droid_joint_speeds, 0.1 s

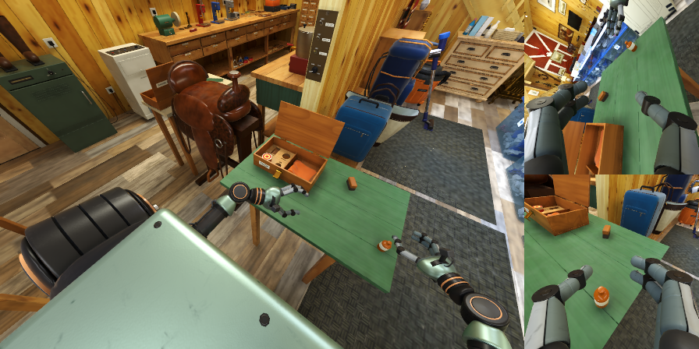R joints 2 24 86 82 -43 16, 591 -248 136, 73 56 -38, 64 -76 11, 53, tips 0 -36 146, 12 35 146, -12 34 146. L joints -13 16 112 77 -54 -39, 469 126 189, 56 -78 -29, -52 -6 -85, 67, tips 0 43 145, 12 -42 147, -12 -41 147. Torso joints 749. Base. Camera 104 55 758, 53 36 -77, 57 -82 1

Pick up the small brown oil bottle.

[-0.18, 0.00, 0.07, 0.17, 0.21, -0.06, 0.57, 0.000, 0.000, 0.000, 0.000, 0.000, 0.000, 0.000, 0.000, 0.000, 0.00, 0.00, 0.00, 0.00, 0.00, 0.00, 0.47, 0.000, 0.000, 0.000, 0.000, 0.000, 0.000, 0.000, 0.000, 0.000, -0.001, 0.000, 0.000, 0.00]
